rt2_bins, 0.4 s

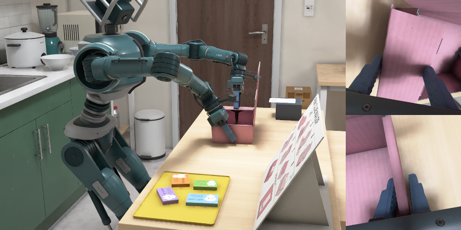R 530 -106 25, 55 -7 -83, 1 -100 10, 18. L 522 126 83, 1 -42 -91, 1 -91 42, 63. Base. Camera 700 -1853 609, -22 94 -27, 98 22 -2

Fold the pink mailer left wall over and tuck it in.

0 128 128 128 128 128 128 213 128 113 122 170 128 128 111 128 128 128
